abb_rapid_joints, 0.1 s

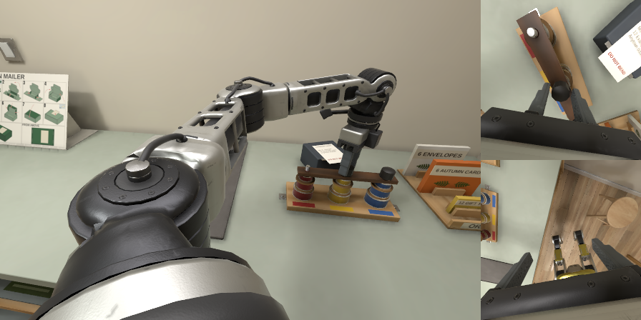R joints 130 6 -92 69 -53 105 -112, 398 15 380, 0 0 -100, 0 -100 0, 110. L joints 87 58 -81 71 -93 96 126, 507 422 126, 0 0 -100, 92 39 0, 40. Torso joints 357. Base. Head 69 33. Camera 73 83 451, 31 78 -54, 93 -36 0
T_ROB_R: MoveAbsJ [130.0,6.0,-92.0,69.2,-52.8,105.3,-112.4], vmax, fine, tool0;
T_ROB_R: g_MoveTo 110.0;
T_ROB_L: MoveAbsJ [87.4,58.2,-80.9,70.9,-93.5,96.1,125.7], vmax, fine, tool0;
T_ROB_L: g_MoveTo 39.7;
Set_torso [356.8];
Set_base [0.0,0.0,0.0];
Set_head [68.6,32.7];

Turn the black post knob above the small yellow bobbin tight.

T_ROB_L: g_MoveTo 22.7;
